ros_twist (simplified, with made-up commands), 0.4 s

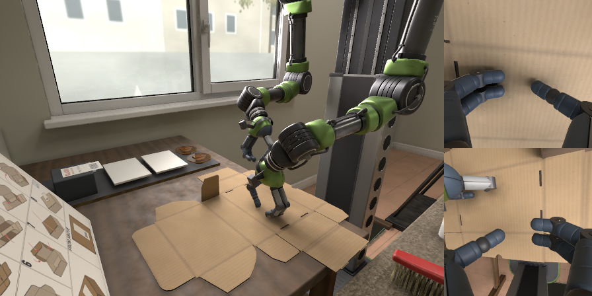R 411 -54 94, 33 24 -91, 6 -97 -24, 33, tips 0 -25 129, 12 24 131, -12 25 131. L 495 70 5, 13 -1 -99, 2 -100 1, 33, tips 0 26 130, 12 -25 131, -12 -25 131. Base. Camera 926 486 410, -54 -77 -34, -82 58 -2

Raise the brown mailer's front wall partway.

right_twist: {linear: {x: -0.190, y: 0.044, z: -0.114}, angular: {x: -0.03, y: -0.40, z: 0.05}}
right_gripper: {position: 0.033}
right_thumb: {thumb_x: 0.000, thumb_y: 0.000, thumb_z: 0.000}
right_index: {index_x: 0.000, index_y: 0.000, index_z: 0.000}
right_middle: {middle_x: 0.000, middle_y: 0.000, middle_z: 0.000}
left_twist: {linear: {x: 0.000, y: 0.000, z: 0.000}, angular: {x: 0.00, y: 0.00, z: 0.00}}
left_gripper: {position: 0.043}
left_thumb: {thumb_x: 0.000, thumb_y: 0.001, thumb_z: -0.003}
left_index: {index_x: 0.000, index_y: 0.000, index_z: 0.000}
left_middle: {middle_x: 0.000, middle_y: 0.000, middle_z: -0.003}
cmd_vel: {linear: {x: 0.000, y: 0.000}, angular: {z: 0.000}}
